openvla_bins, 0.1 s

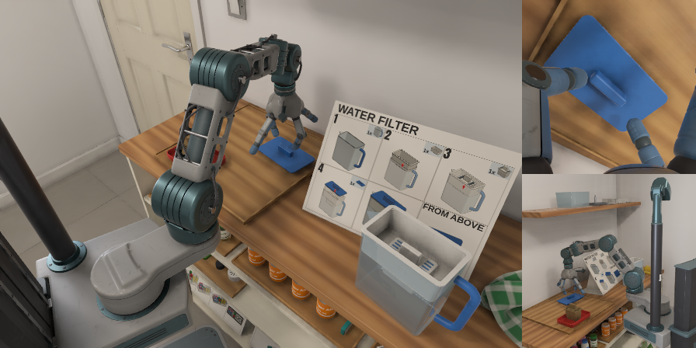R 75 -109 1153, 5 76 65, -63 -48 61, 70, tips 0 -45 157, 124 0 138, 0 44 157, -124 0 138. Base. Camera 749, -5 -76 -65

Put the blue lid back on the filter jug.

128 133 133 128 128 128 116 128 128 128 128 128 128 128 128 128 128 128 128 128 128 128
